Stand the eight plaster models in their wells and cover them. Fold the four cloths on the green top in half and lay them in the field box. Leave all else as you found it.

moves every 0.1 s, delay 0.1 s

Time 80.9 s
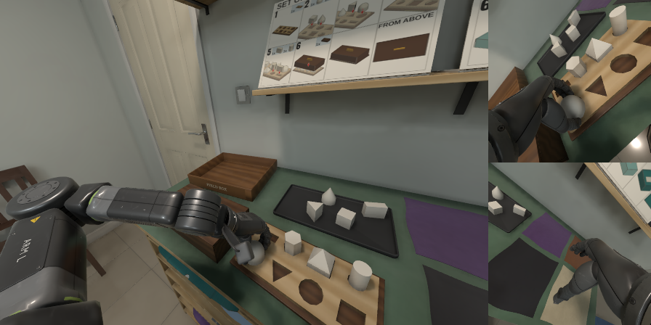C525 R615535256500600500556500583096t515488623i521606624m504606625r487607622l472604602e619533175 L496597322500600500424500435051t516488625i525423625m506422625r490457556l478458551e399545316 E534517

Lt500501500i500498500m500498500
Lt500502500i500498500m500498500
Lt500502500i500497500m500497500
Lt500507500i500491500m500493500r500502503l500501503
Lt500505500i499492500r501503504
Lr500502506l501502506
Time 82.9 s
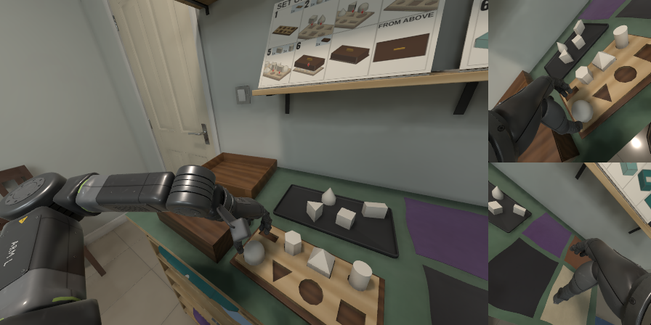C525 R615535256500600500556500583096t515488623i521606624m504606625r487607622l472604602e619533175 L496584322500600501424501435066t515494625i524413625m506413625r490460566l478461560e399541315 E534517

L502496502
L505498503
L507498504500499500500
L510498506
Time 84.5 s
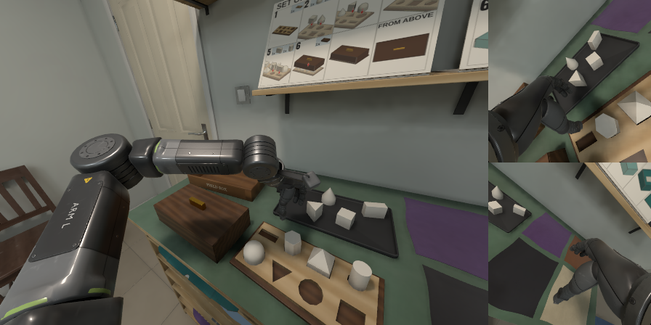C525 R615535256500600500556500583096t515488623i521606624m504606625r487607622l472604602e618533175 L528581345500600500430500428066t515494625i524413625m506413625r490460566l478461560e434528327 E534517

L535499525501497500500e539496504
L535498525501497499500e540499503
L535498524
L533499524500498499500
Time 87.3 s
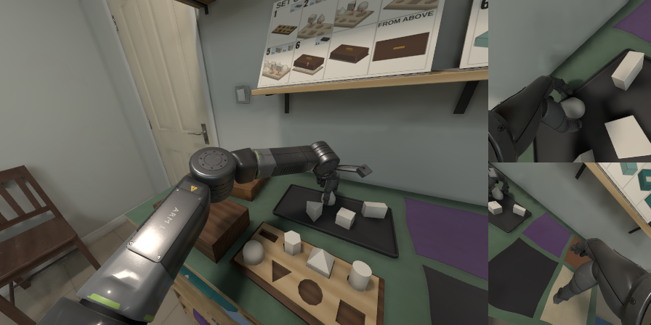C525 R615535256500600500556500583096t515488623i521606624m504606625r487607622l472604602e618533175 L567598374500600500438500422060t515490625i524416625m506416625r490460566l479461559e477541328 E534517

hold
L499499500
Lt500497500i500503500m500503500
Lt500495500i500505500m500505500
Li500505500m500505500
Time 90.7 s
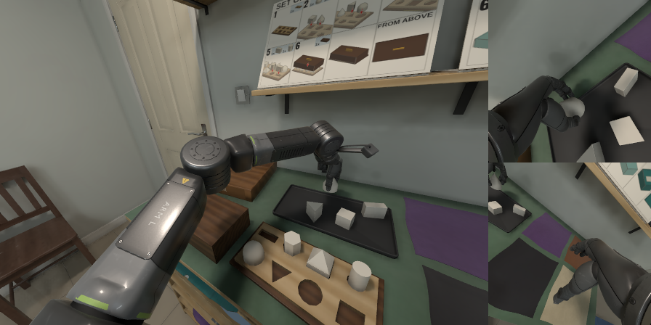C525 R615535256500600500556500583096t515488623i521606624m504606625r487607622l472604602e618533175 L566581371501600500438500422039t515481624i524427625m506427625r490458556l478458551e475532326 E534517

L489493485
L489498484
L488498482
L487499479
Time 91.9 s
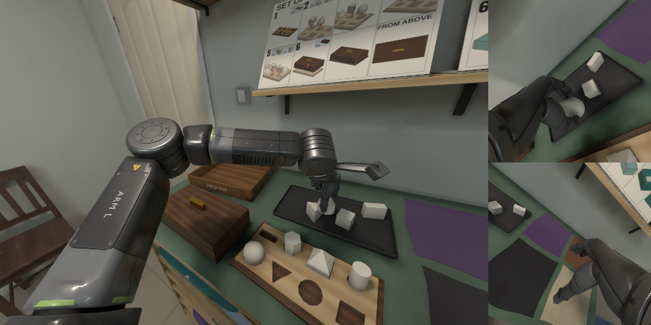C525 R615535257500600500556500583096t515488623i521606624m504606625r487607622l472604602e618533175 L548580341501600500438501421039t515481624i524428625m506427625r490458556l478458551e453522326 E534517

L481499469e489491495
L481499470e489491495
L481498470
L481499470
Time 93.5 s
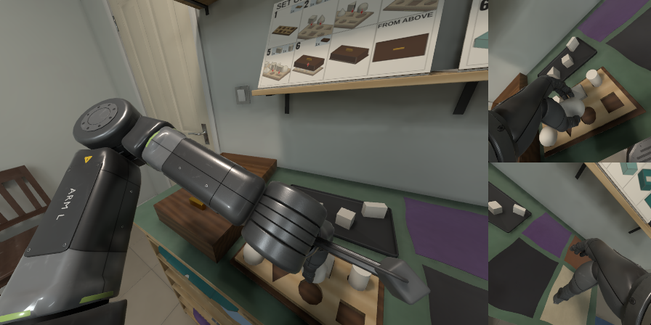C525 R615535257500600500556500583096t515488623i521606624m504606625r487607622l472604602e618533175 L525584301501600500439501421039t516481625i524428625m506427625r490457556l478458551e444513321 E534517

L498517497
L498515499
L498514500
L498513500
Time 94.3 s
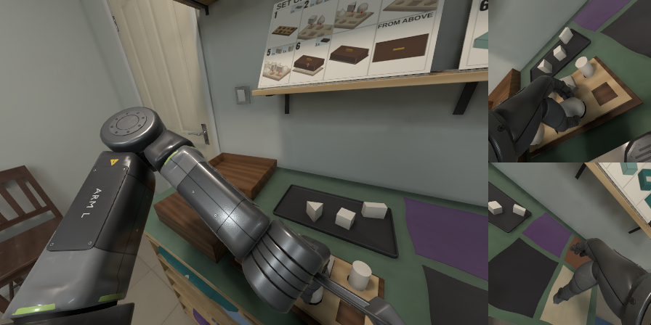C525 R615535256500600500556500583096t515488623i521606624m504606625r487607622l472604602e618533175 L524594300500600500439500421039t516481625i524428625m506427625r490457556l478458551e449517324 E534517

hold
L499499500
L499500501
L499501501
L498501500
L498501499
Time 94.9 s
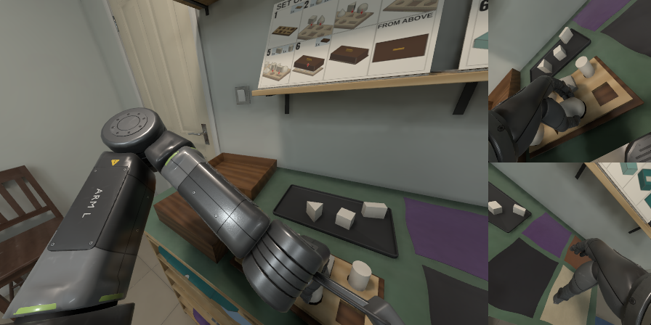C525 R615535257500600500556500583096t515488623i521606624m504606625r487607622l472604602e618533175 L525595301500600500439500421039t516481625i524428625m506427625r490457556l478458551e449518324 E534517

L498502500
L499502500
L499502500
L499502500
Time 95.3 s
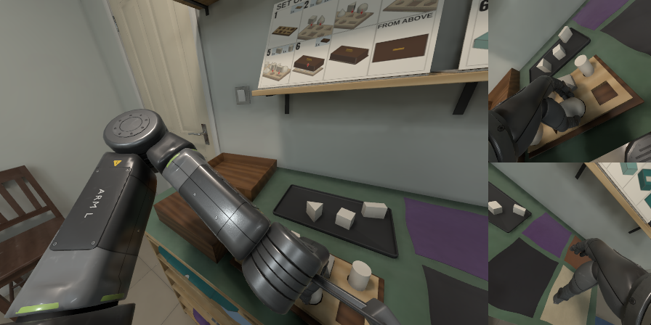C525 R615535257500600500556500583096t515488623i521606624m504606625r487607622l472604602e618533175 L524596301500600500439500421039t516482625i524428625m506427625r490457556l478458551e450518325 E534517

L499502500
L499502500e501497499
L498502500e501498499
L498501500500500500500
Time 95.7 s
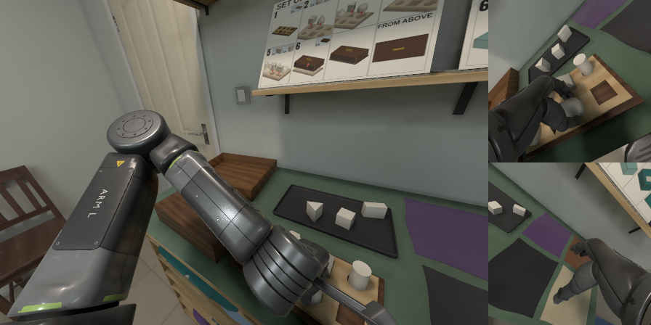C525 R615535257500600500556500583096t515488623i521606624m504606625r487607622l472604602e618533175 L524597301500600500439500421039t516482625i524428625m506427625r490457556l478458551e451518324 E534517

L499501500t500481496i499508499m500509497
L499501500
L499499500
hold
hold
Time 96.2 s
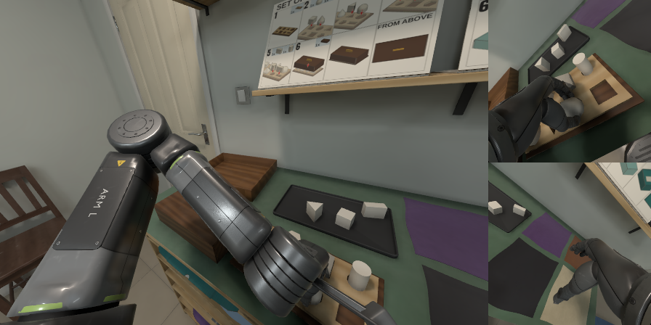C525 R615535257500600500556500583096t515488623i521606624m504606625r487607622l472604602e618533175 L525598301500600500439500421039t516482625i524428625m506427625r490457556l478458551e451518325 E534517

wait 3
Lt500484497i500507499m500507498
Lt500493499i500503499m500503499
Lt500501500i500499500m500499500
Lt500501500m500499500
Lt500501500i499498500m500498500
Lt500502500i500497500m500498500
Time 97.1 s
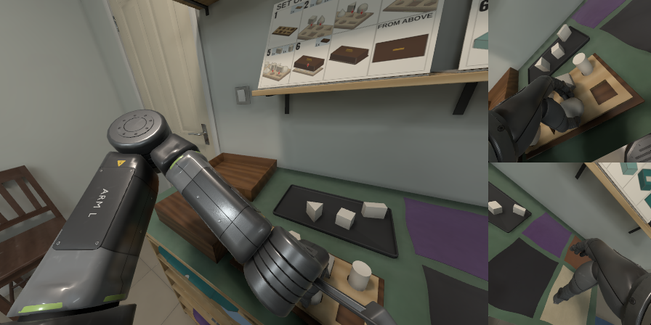C525 R615535257500600500556500583096t515488623i521606624m504606625r487607622l472604602e618533175 L525598301500600500439500421043t516484625i524426625m506426625r490457556l478458551e451518325 E534517

Lt500504500i500495500m500495500
Lt500504500i500495500m500495500r500500503l500500503
Lt500501500r500502506l500501504
Lr500501504l501503506
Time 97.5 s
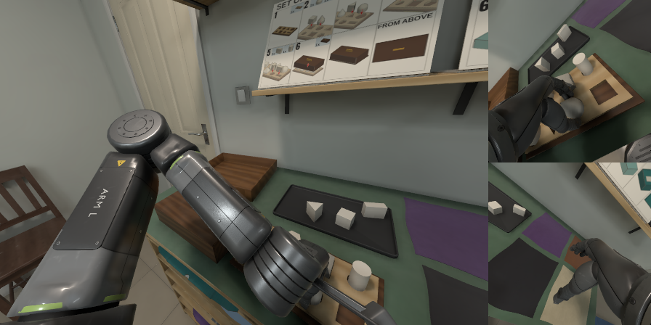C525 R615535257500600500556500583096t515488623i521606624m504606625r487607622l472604602e618533175 L525598301500600500439500421051t516488625i524421625m506422625r490457559l478458553e451518325 E534517

Lr500502506l501502503
Lt499499500m500497500l500500502
Lr500502503l500500502
Lr500500502
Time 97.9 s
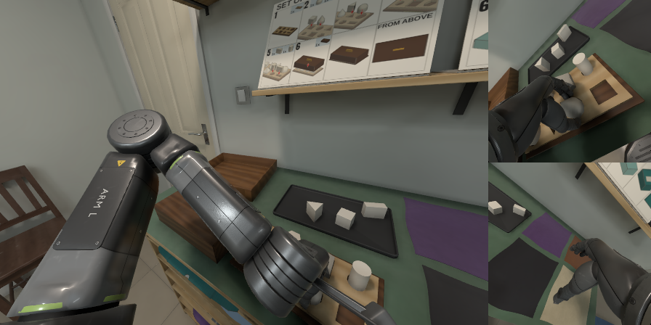C525 R615535257500600500556500583096t515488623i521606624m504606625r487607622l472604602e618533175 L525598301500600500439500421050t515486625i524421625m506421625r490460565l478460557e451518325 E534517

hold
L499494500m500497501r500500501l501500501
L498488500r500500501
L498482500m500499500
L498479500m500501500l500501501
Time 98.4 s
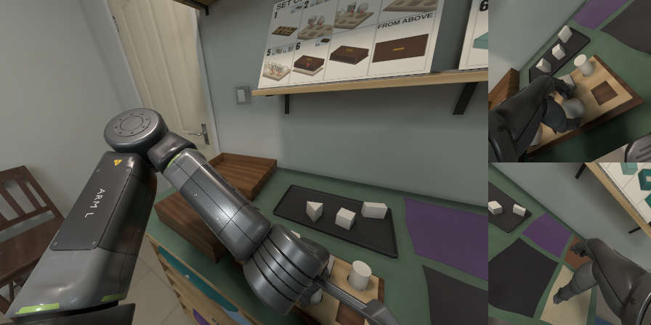C525 R615535257500600500556500583096t515488623i521606624m504606625r487607622l472604602e618533175 L524595301500600500439500421052t515486625i524421625m506419626r490460566l479460559e448517323 E534517

L499475499
L499472500m500501500
L499478500
L500488501
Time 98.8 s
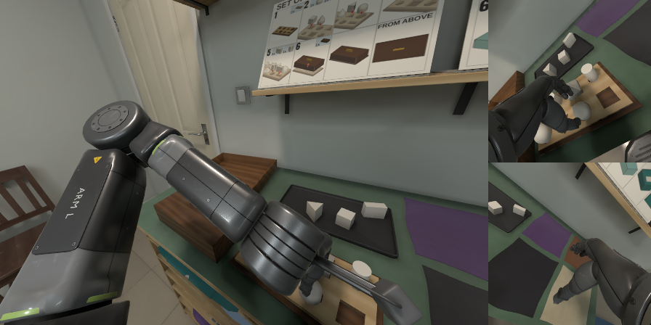C525 R615535257500600500556500583096t515488623i521606624m504606625r487607622l472604602e618533175 L525584301500600500439500421051t515486625i524421625m506420626r490460566l478461559e444513321 E534517

L502496503e500497498
L505498506500501500500e501498499
L508498509
L510497512500501500500
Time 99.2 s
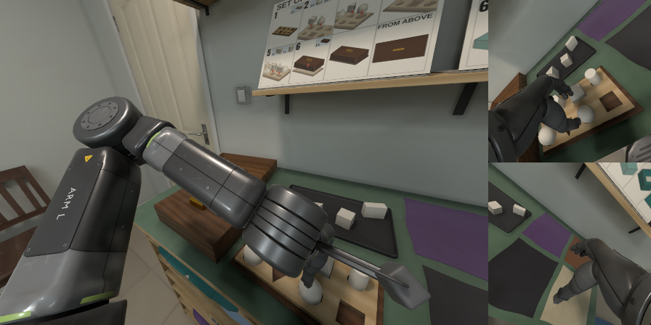C525 R615535257500600500556500583096t515488623i521606624m504606625r487607622l472604602e618533175 L526582303500600500438500421051t515486625i524421625m506420626r490460566l478461559e444513321 E534517

L514497516500502500500
L518498520
L521499523500502500500
L523498525500503499500e510506504
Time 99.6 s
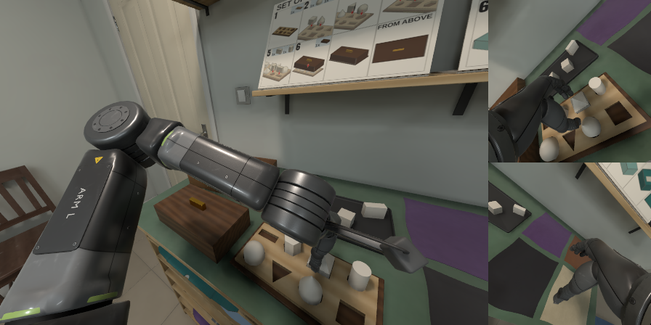C525 R615535257500600500556500583096t515488623i521606624m504606625r487607622l472604602e618533175 L534582310500600500437499423051t515486625i524421625m506420626r490460566l478461559e448516323 E534517

L525498528500503499500
L526498529501503499500
L527499530501503500500
L529498531500503500500e520508503
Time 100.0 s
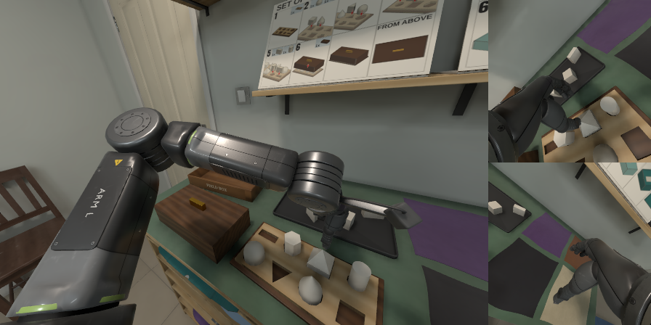C525 R615535257500600500556500583096t515488623i521606624m504606625r487607622l472604602e618533175 L545582323500600500433500426051t515486625i524421625m506420626r490460566l478461559e454519325 E534517

L529498531500503499500e520508502
L528499531500503499500e521509502
L526499529501503499500
L524498527501502499500
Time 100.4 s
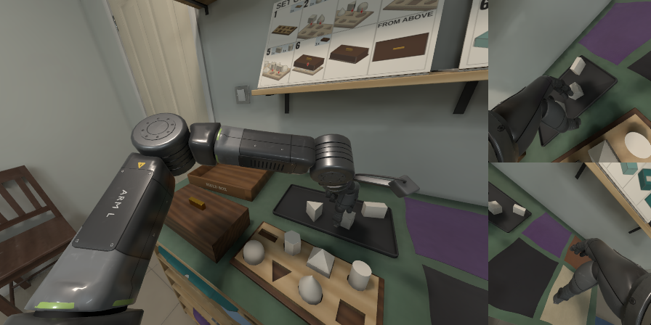C525 R615535256500600500556500583096t515488623i521606624m504606625r487607622l472604602e618533175 L558581336499600499429499429051t515486625i524421625m506420626r490460566l478461559e463523325 E534517

L521499524500502499500
L519499521500502499500
L511499513
L503498505
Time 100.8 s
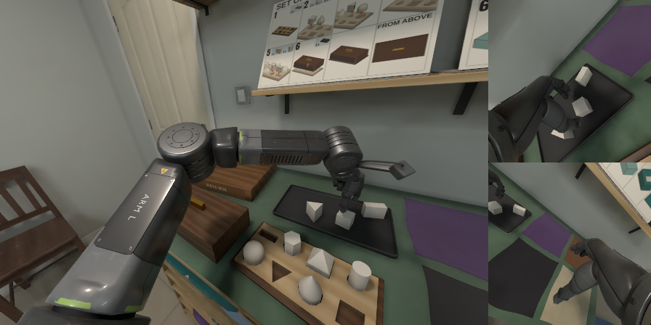C525 R615535256500600500556500583096t515488623i521606624m504606625r487607622l472604602e618533175 L567582346500600499427499431051t515486625i524421625m506420626r490460566l478461559e470527326 E534517

L499498500
hold
Lt500502500i500498500m500499500
L499503500
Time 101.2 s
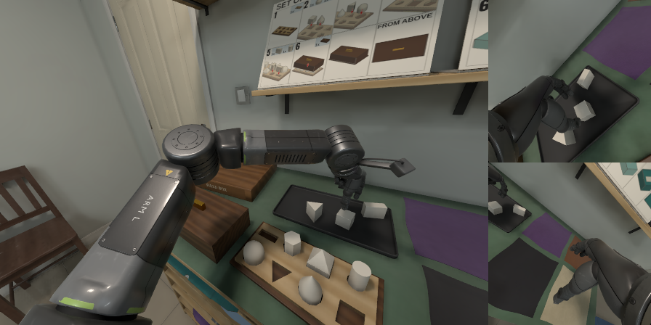C525 R615535256500600500556500583096t515488623i521606624m504606625r487607622l472604602e618533175 L568581347500600500427500431051t515486625i524421625m506420626r490460566l478461559e470527326 E534517

L499507500
L499511500
L500513501501499500500
L500515501e504503500
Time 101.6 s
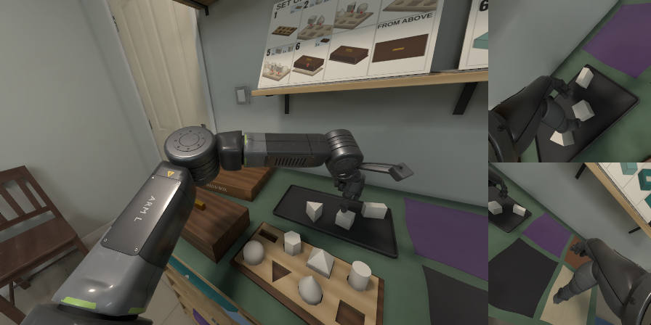C525 R615535256500600500556500583096t515488623i521606624m504606625r487607622l472604602e618533175 L568585347500600500428500431054t515488625i524419625m506419626r490460566l478461559e471529327 E534517

L499516500
L498516499
L498517500
L499512501
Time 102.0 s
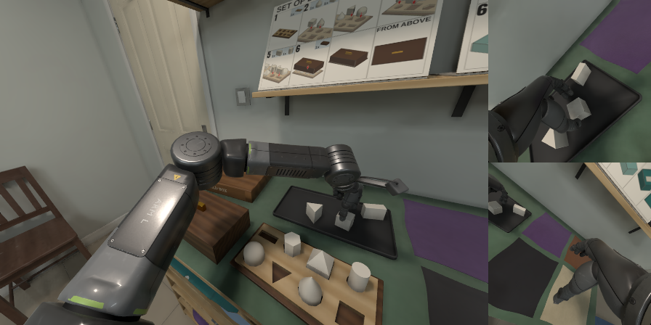C525 R615536257500600500556500583096t515488623i521606624m504606625r487607622l472604602e618533175 L568593348500600501428500431054t515488625i524419625m506419626r490460566l478461559e472532328 E534517

L499510500
L499505499500500500500
hold
hold
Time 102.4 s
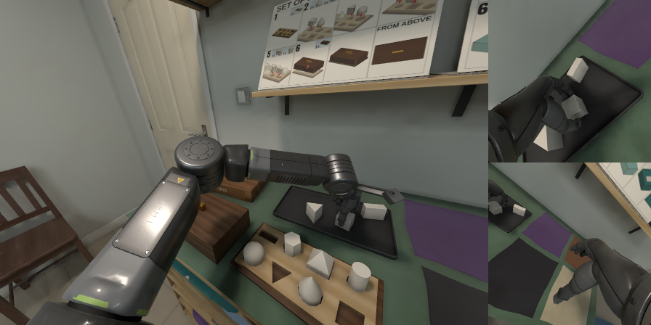C525 R615536257500600500556500583096t515488623i521606624m504606625r487607622l472604602e618533175 L568597348500600500428500431054t515488625i524419625m506419626r490460566l478461559e472534328 E534517

Lt500498500i500502500m500502500
Lt500495500i500505500m500505500
Lm500505500
Lt500495500i500505500m500505500
Lt500496500i500505500m500506500
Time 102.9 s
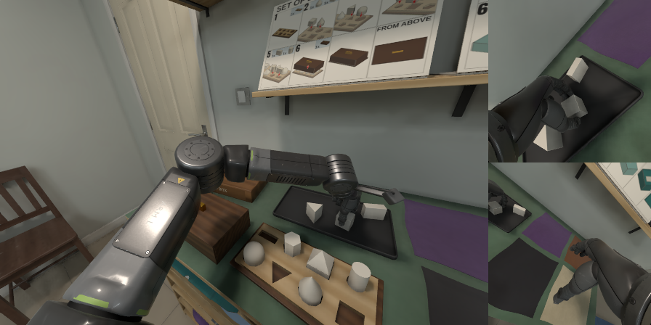C525 R615536257500600500556500583096t515488623i521606624m504606625r487607622l472604602e618533175 L568597348500600500428500431044t515483625i524424625m506424626r490460566l478461559e472534328 E534517

Lt500496500i500505500m500506500
Lt500495500i500505500m500506500
Lt500500499i500505500m500501500
Lt500499500i500501500m500502500
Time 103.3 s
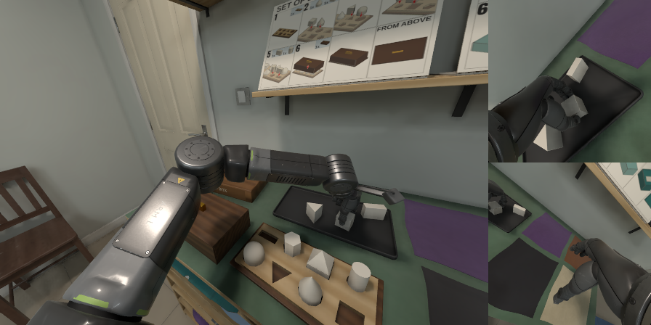C525 R615536257500600500556500583096t515488623i521606624m504606625r487607622l472604602e618533175 L568597348500600500428500431038t515481625i524429626m506429626r490460566l478461559e472534328 E534517

Lt501492498i500502499m500504498r500500499
Lt501484498i499504499m500507498r500500497l501500498
Lt502480496i499508498m499509497
Lr500500497l501499497
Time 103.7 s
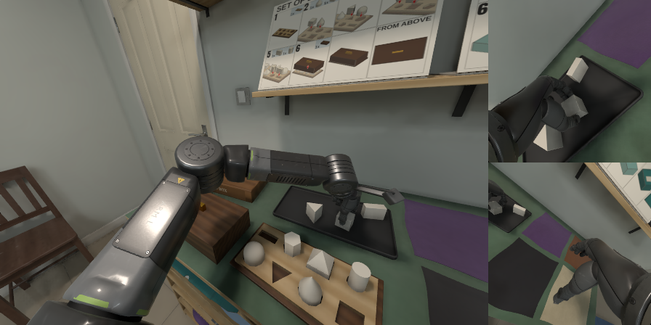C525 R615536257500600500556500583096t515488623i521606624m504606625r487607622l472604602e618533175 L568597348500600500428500431035t515479624i523429625m506429626r490460564l479461558e472534328 E534517

Lt501482496i499509498m499510497r500500497l501499497
Lm500510497
Lr500500497l500500498
Lr500500497l500500498
hold
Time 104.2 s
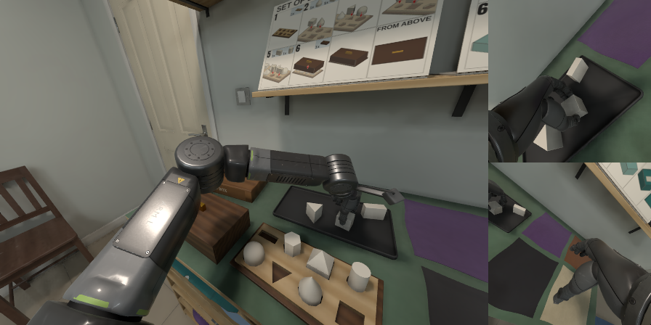C525 R615536257500600500556500583096t515488623i521606624m504606625r487607622l472604602e618533175 L568597348500600500428500431035t515479624i523429625m506430626r490460561l479460555e472534328 E534517

Lt500482496r500499497l500499498
hold
hold
L498493500r500499499l500499498
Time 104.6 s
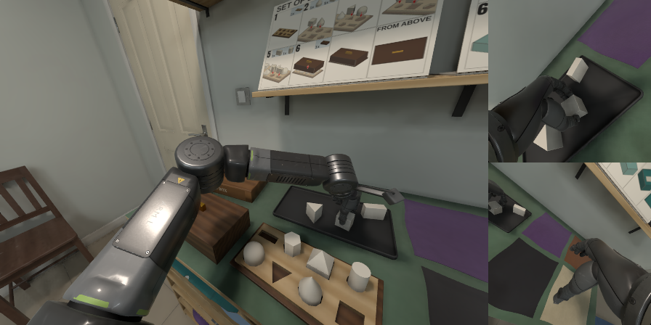C525 R615536257500600500556500583096t515488623i521606624m504606625r487607622l472604602e618533175 L568597348500600500428500431035t515479624i523429625m506430626r490459557l478459552e472534328 E534517

L498487500
L499483500
L499482500r499499499
L499481499e501491496
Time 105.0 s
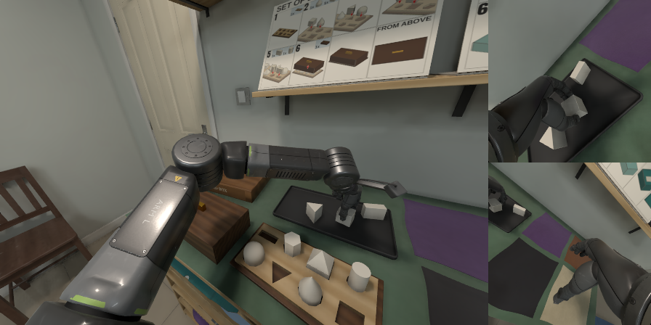C525 R615536257500600500556500583096t515488623i521606624m504606625r487607622l472604602e618533175 L568591348500600500428500431035t515479624i523429625m506430626r490458557l478458551e472532327 E534517

L498480499e501490496
L497478498e498489496
L496476496500499500500e497489496
L494476491
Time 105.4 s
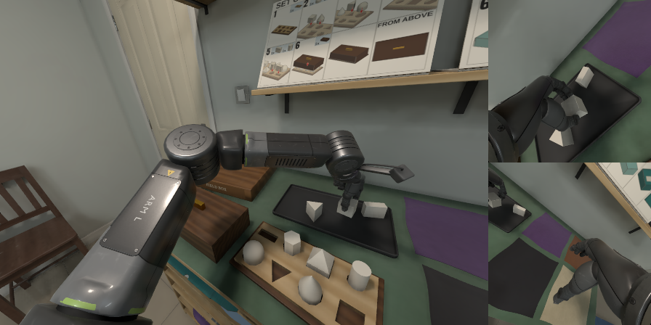C525 R615535257500600500556500583096t515488623i521606624m504606625r487607622l472604602e618533175 L567582347500600500428500430035t515479624i523429625m506430626r489458556l478458551e470526325 E534517

L492482486500499500500
L491487484500498500500
L490495482
L488498479500499500500
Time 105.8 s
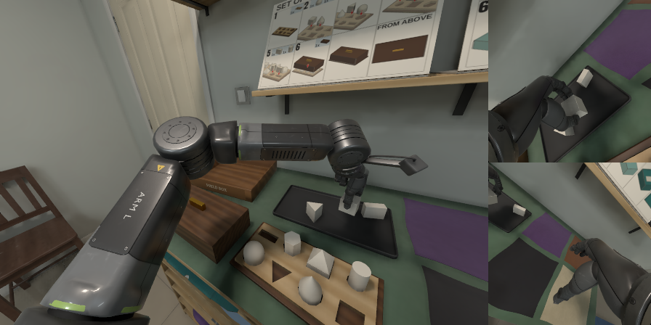C525 R615535257500600500556500583096t515488623i521606624m504606625r487607622l472604602e618533175 L564577340500600500430500429035t515479624i523429625m506430626r489458556l478458551e468522324 E534517

L487499477500499500500
L486498474500499500500e493490496
L485499471500499500500e492488495
L484499470500499500500e492489495
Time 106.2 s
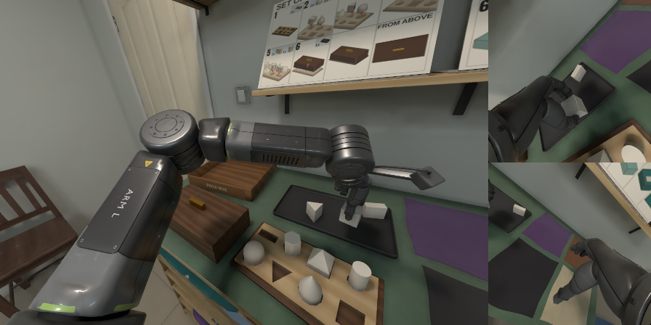C525 R615535256500600500556500583096t515488623i521606624m504606625r487607622l472604602e618533175 L559577329500600501431500428035t515479624i523429625m506430626r489458556l478458551e464518323 E534517

L483499469499498500500e493490495
L482500468e494491495
L483498468500499500500e494490495
L483499468e497490494
